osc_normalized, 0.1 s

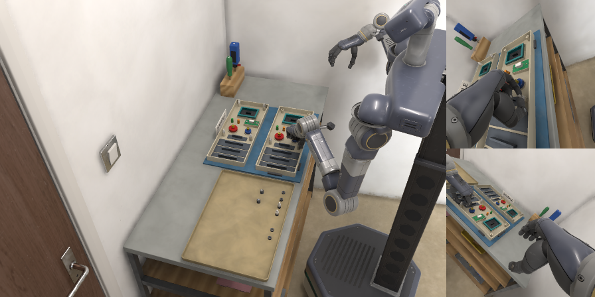R 352 -387 231, 11 22 -97, 84 50 21, 66, tips 14 6 125, 21 87 126, 4 87 125, -12 88 122, -28 89 109. L 383 -13 35, 5 -1 -100, -60 80 -4, 0, tips 18 -37 105, 18 -58 108, 6 -45 63, -10 -43 57, -22 -41 51. Base. Camera -84 1281 1228, 41 -63 -66, -86 -51 -5

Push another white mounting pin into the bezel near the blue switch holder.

[0.000, 0.000, 0.000, 0.000, 0.000, 0.000, -0.38, 0.000, 0.000, 0.000, 0.000, 0.000, 0.000, 0.000, 0.000, 0.000, 0.000, 0.000, 0.000, 0.000, 0.000, 0.000, -0.002, -0.001, -0.013, 0.000, 0.000, 0.000, 1.00, 0.000, 0.000, 0.000, 0.000, 0.000, 0.000, 0.000, 0.000, 0.000, 0.000, 0.000, 0.000, 0.000, 0.000, 0.000, 0.000, 0.000, 0.000]
